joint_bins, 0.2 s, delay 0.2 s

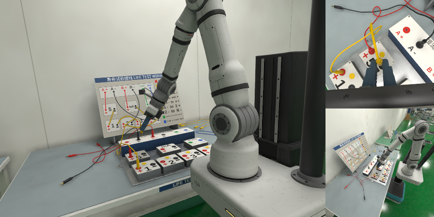R joints 78 10 137 70 26 -111, 233 -393 173, 47 -28 -84, -51 -86 -1, 10. Torso joints 512. Base. Camera 478 441 421, -38 -91 -19, -91 40 -7

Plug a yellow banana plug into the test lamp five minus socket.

128 144 130 164 129 88 0 128 128 128 128
